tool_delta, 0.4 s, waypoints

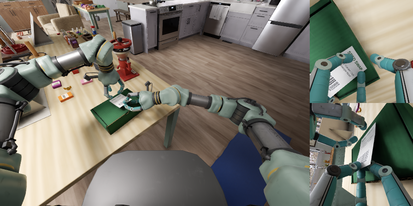R -142 417 382, -93 34 11, 32 93 -21, 0, tips 0 -9 145, 5 2 145, -5 2 146. L -222 407 454, -10 99 9, -73 -14 67, 40, tips 0 29 147, 24 -14 146, -24 -14 147. Base. Head 0 47. Camera 1300, 0 73 68, 100 0 0

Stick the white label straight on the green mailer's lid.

R500500500500500500520t500519488i476487480m526486478 L499495527500500500501i500500500m500500500 B500500500
